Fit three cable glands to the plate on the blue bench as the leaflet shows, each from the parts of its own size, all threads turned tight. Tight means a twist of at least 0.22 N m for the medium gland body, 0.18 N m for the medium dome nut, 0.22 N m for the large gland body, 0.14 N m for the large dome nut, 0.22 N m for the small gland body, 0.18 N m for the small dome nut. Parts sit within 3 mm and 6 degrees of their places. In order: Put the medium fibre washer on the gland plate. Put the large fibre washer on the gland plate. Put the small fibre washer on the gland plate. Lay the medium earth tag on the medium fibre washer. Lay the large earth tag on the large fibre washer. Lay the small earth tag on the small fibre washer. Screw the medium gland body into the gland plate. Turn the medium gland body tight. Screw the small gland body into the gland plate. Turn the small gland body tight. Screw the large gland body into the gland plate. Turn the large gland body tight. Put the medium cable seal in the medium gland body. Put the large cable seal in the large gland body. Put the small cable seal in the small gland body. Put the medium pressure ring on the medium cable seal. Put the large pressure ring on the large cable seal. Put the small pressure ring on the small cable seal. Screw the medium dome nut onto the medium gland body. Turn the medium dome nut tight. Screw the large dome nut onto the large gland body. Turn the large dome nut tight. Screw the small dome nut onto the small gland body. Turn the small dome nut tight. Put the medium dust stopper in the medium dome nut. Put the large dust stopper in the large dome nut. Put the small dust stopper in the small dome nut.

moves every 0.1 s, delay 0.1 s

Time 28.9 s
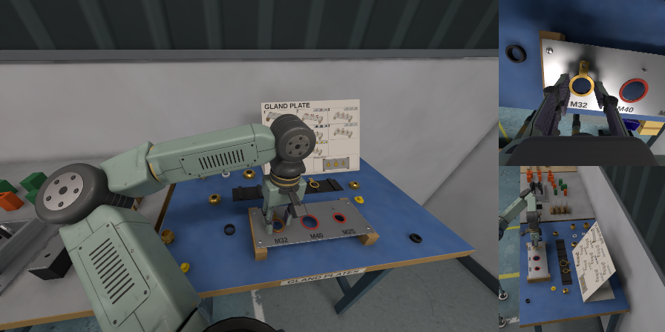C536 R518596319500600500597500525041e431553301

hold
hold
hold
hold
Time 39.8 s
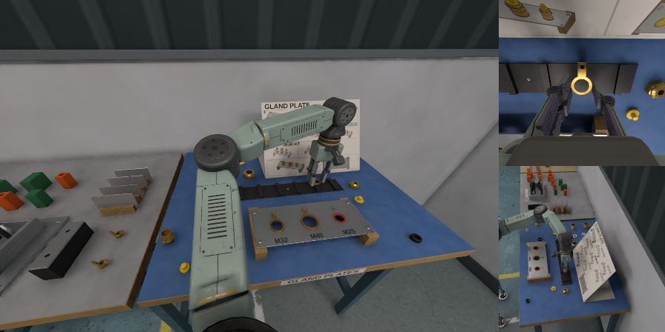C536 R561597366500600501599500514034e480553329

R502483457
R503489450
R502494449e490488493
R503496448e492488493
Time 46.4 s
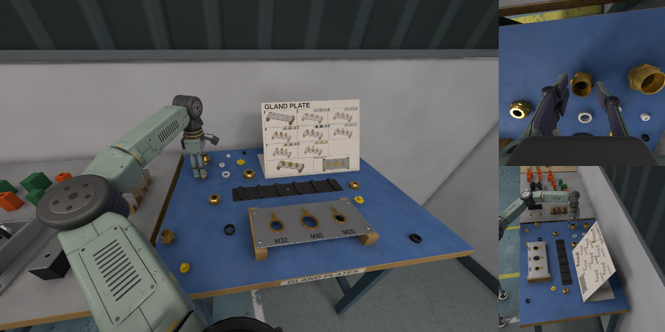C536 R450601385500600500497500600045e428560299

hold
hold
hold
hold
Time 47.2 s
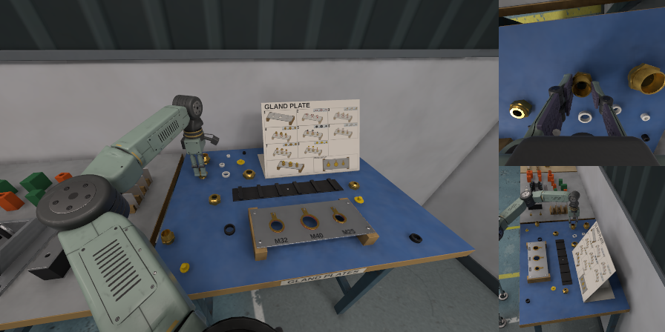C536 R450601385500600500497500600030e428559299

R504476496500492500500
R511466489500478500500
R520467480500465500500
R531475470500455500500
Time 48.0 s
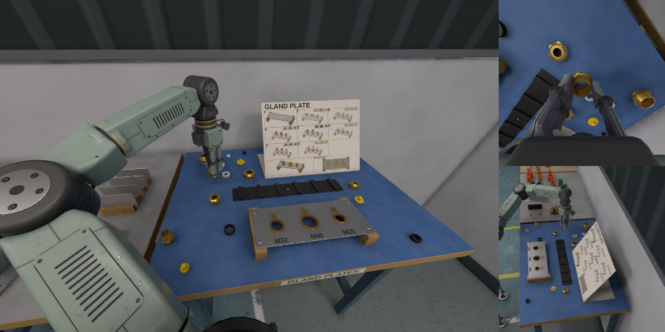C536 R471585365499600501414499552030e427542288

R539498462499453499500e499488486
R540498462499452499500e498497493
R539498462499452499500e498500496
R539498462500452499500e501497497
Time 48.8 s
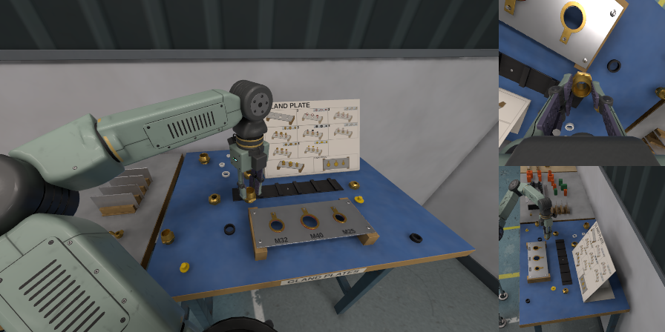C536 R505584331499600500440500420030e429537284

R538500462500454499500e509496511
R532505469500464499500e508503516
R526509475499474499500e507509520
R515507487499487499500e504509515
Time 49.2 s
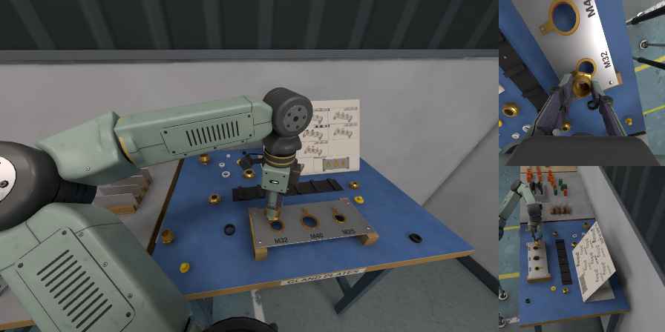C536 R516586320500600500479500402030e432538290

R505503496e501505506
R501500499500499500500
hold
R500499500
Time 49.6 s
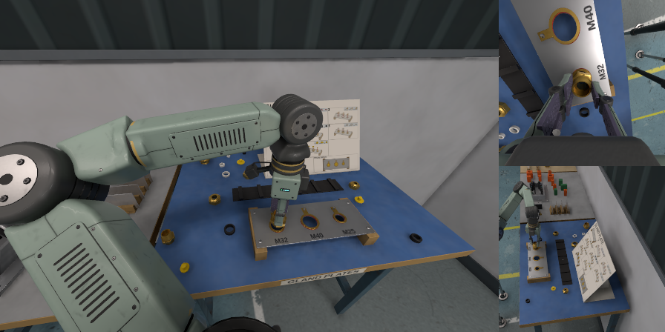C536 R518587319500600500483500401030e432538291

hold
R499502501
R499506501
R499509500
R500510500
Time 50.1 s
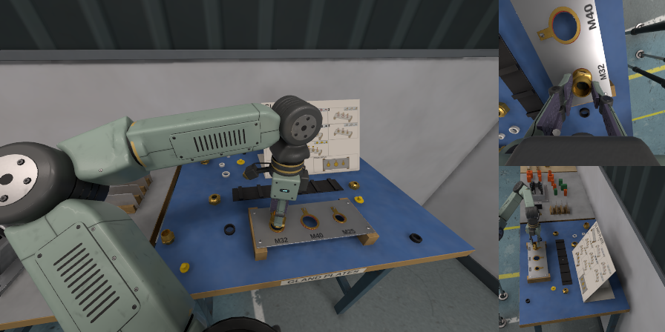C536 R517589319500600500483500401030e432539291

R500507500
hold
hold
R500501500500514500500
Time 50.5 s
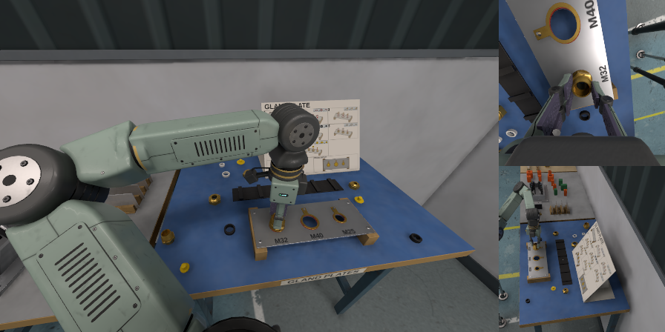C536 R517591319500600500483500401030e432540292

R500501500500529500500
R500501500500543500500e498530521
R500501499500553500500
R500501499499557500500e501527519
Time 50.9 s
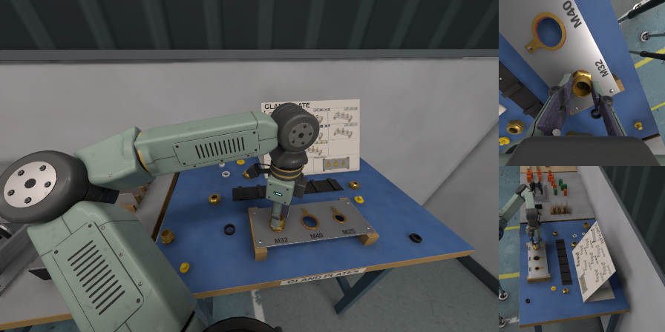C536 R517591319500600500441500419030e432549299

R500501499499558500500e501515510
R500501499499558500500e500507504
R500501499500560500500e500502501
R500501499500559500500e501499500
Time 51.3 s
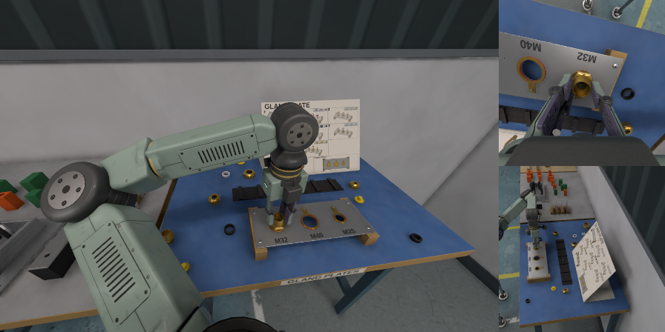C536 R517590319500600500401500489030e432553302

R500501499499558500500e500501501
R500501499499559501500e500499500
R500501499500559501500e500498499
R500501499500558500500e499497497
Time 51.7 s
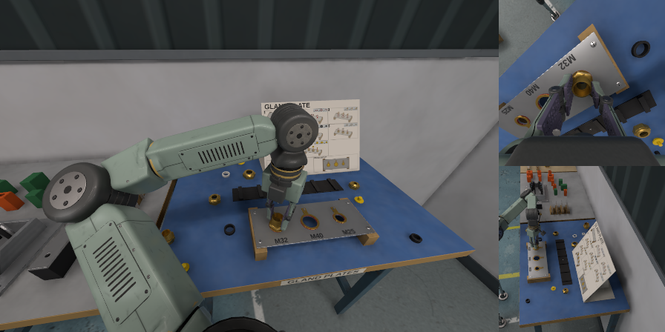C536 R518591319500600500425500566030e432553302

R499500499500559500500e499498498
R499500499500558500500e500502501
R499500499500558501500e500503502
R499500500500558501500e501499500
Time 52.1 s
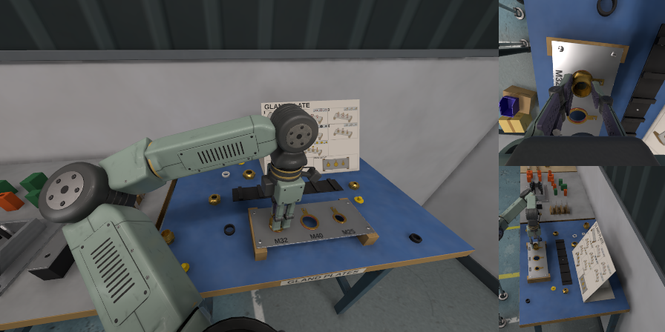C536 R518591319500600500498500600030e432554302

R499500500500559501500e499499499
R499500500500559500500e500502501
R499500500500559500500e500504502
R499500500500558500500e501500500
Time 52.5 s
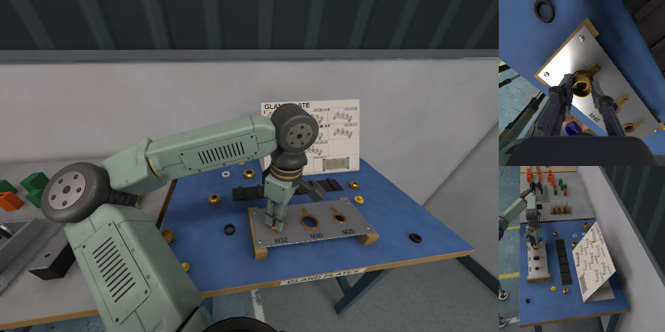C536 R518591319500600500573500568030e432554302

R499500500501558500500e501499499
R500500500501558500500e499495496
R500500501500559500500e500497498
R500500501500557500500e500500500
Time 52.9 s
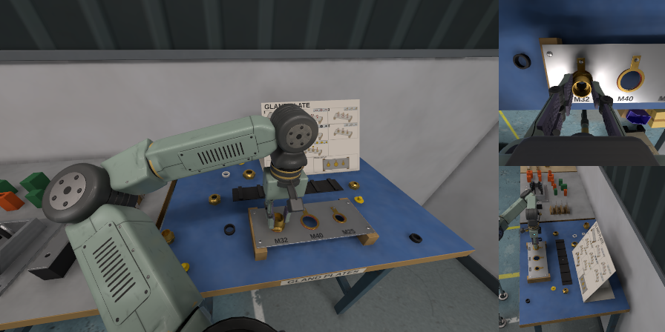C536 R518591319500600500600500492030e432553301

R500500501500558500500e500500500
R500500501501559500500e501510507
R500500501501554500500
R500500501500535500500
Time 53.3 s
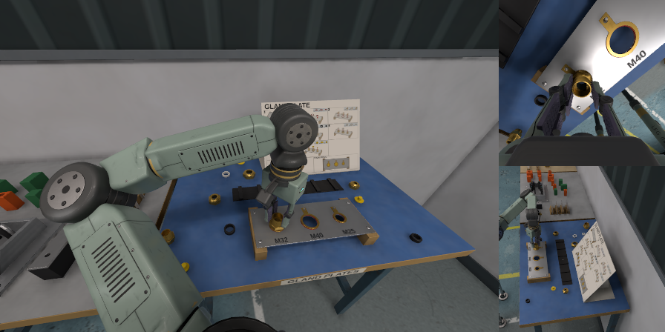C536 R517591319500600500561500421030e433558304

hold
hold
hold
R500500501500494500510
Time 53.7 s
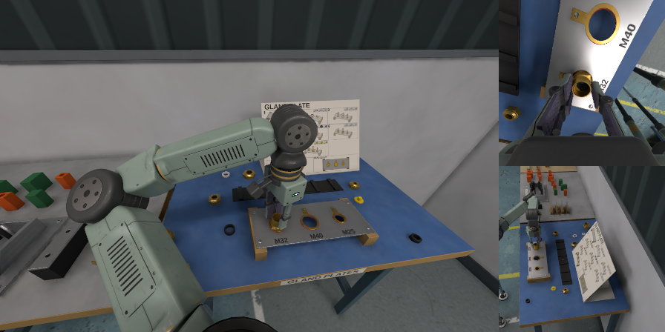C536 R517591319500600500544500410030e433560306

R500500501500487500507e498491494
R500500500500478500500
R500500500500469500500
R500500500500457500500e496473481
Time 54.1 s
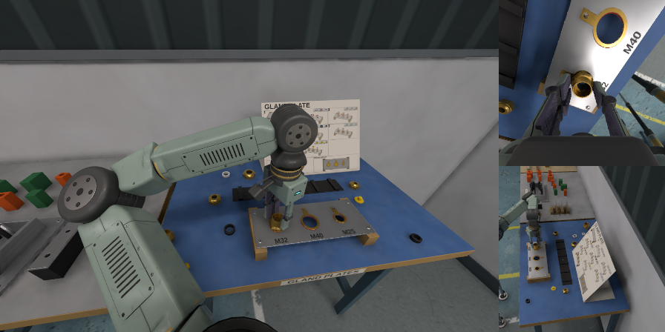C536 R517591319500600500563500422037e432555302

R501500500500448500500
R500499500501444499500e499476482
R500500500501443499500e499487489
R500500500500444499500e499495495
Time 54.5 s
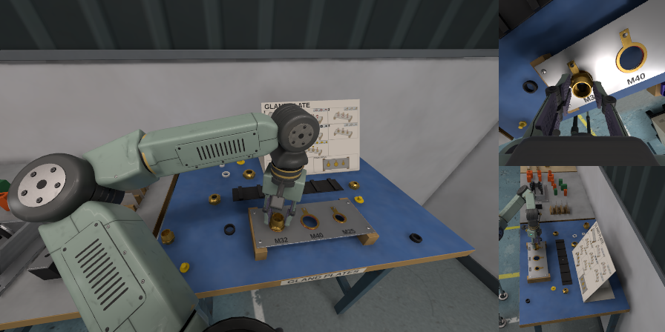C536 R517591319500600501599500485037e431545295

R500500500499443500500e500498499
R500500500500444500500e500500501
R500500500500443500500e500504503
R500500500500444500500e500502501
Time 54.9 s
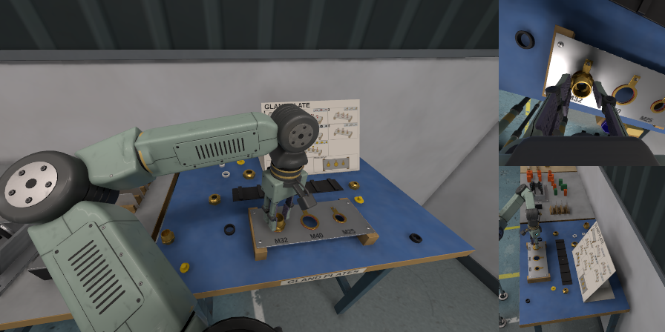C536 R517591319500600501578500562037e431545295

R500500500500443500500e500499499
R500500500500442500500e500499500
R500500500500443500500e500501501
R500500500500443500500e500498499
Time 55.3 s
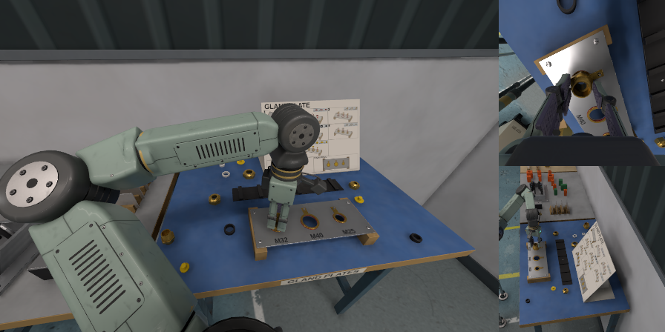C536 R517591319500600500509500600037e432544296

R500500500500443500500e500500500
R500500500500443500500e500501501
R500500500500443500500e500503502
R500500500500442500500e500502501
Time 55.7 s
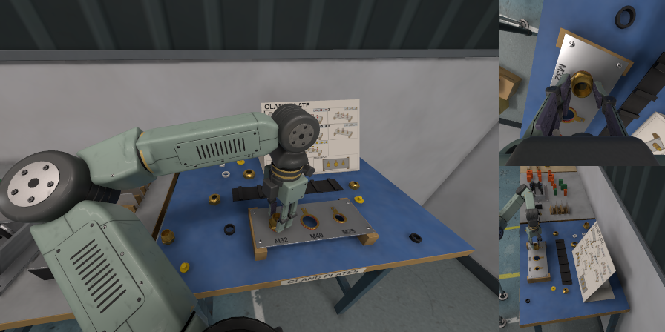C536 R517591319499600500433500574037e432544296

R500500500500442500500e499499499
R500500500500443500500e499497497
R500500500500444500500e500499499
R500500500500443500500e500501500
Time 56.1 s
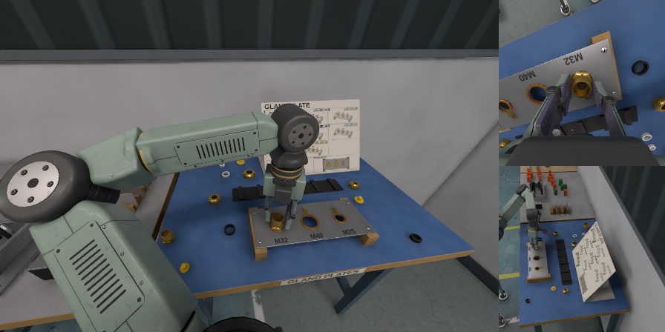C536 R517591319500600500400500502037e432544295

R500500500500442500500e499504503
R500500500500444500500e500501501
R500500500500444500500e500498498
R500500500500443500500e500490492
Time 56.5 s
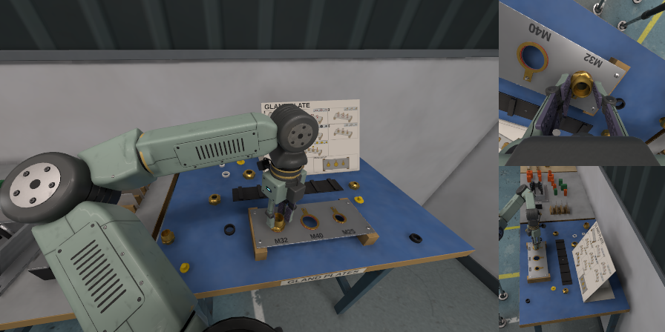C536 R517591319500600500430500428037e432544295

R500500500500446500500e500491493
R500500500500466500500
R500500500500487500500
R500500500500498500500
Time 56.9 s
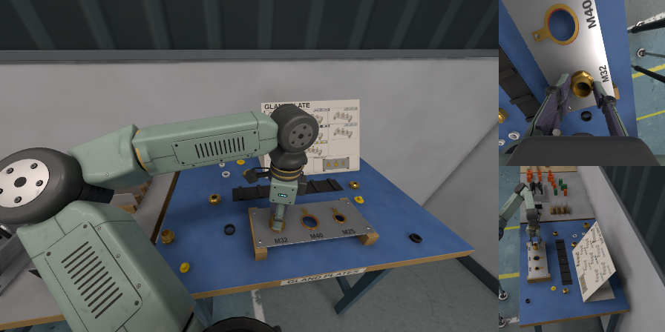C536 R518591319500600500484500401037e432541293

hold
R500500500500501500486e500504503
R500500500500506500500
R500500500500512500500
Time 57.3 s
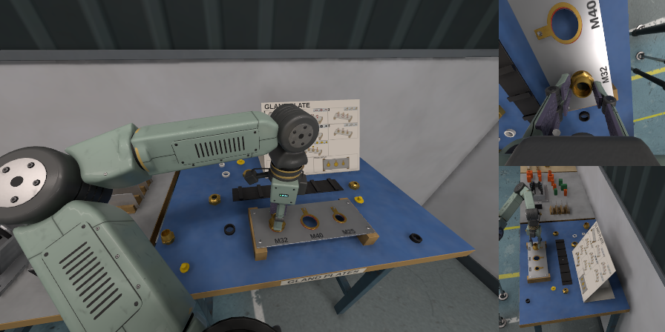C536 R517591319500600500484500401034e432542294

R500500500500522500500
R500500501500531500500
R500500500500542500500e501527520
R500500501500551500500e502523517
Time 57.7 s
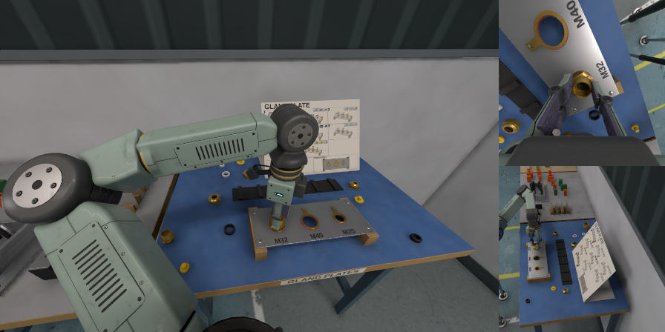C536 R517591319500600500450500413030e432550299

R500500501500556500490e501513509
R500500501500558500500e500505503
R500500500500558500500e500500500
R500500500500557500500e500498499
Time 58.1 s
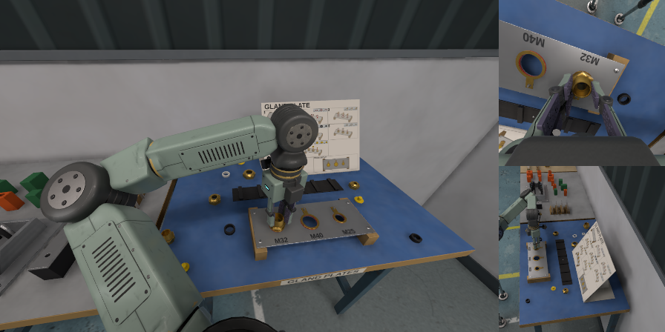C536 R517591319500600499403500476030e432553302

R500500500500557500500e500500500
R500500500500557500500e500502501
R500500500500558500500e500500500
R500500500500557500500e499498499
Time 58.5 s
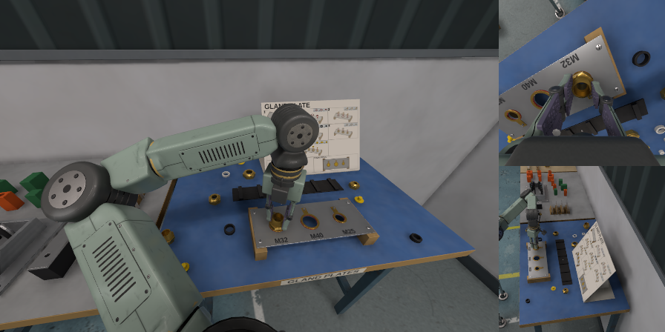C536 R517591319499600500422500563030e432553302

R500500500500557500500e499501500
R500500500500558500500e500502501
R500500500500557500500e499500499
R500500500500556500500e499499499
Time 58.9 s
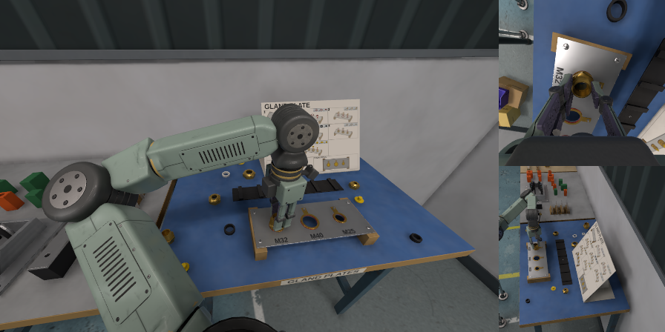C536 R517591319499600500482500598030e432553302

R500500500500557500500e499501500
R500500500500557500500e500502501
R500500500500557500500e499500499
R500500500500558500500e499499499
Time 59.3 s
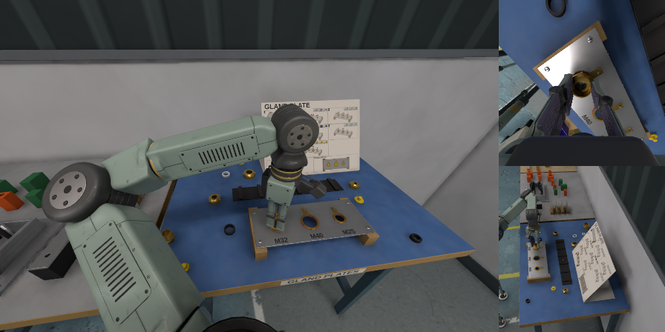C536 R517591319500600500560500580030e432553302

R500500500500556500500e499501500
R500500500500557500500e499503501
R500500500500558500500e500501500
R500500500500558500500e499499499
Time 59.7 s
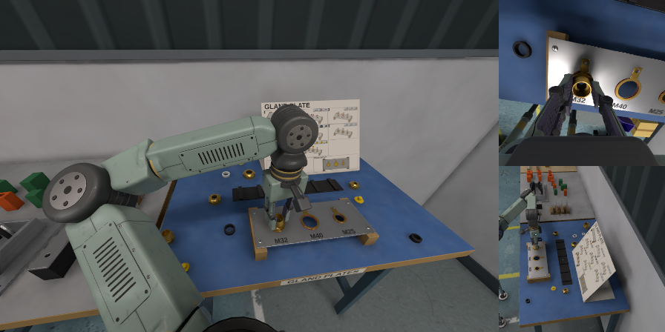C536 R518591319500600500599500510030e432554302

R500500500500557500500e499501500
R500500500500557500500e500503502
R500500500500556500500e502514509
R500500500500553500500e502509506
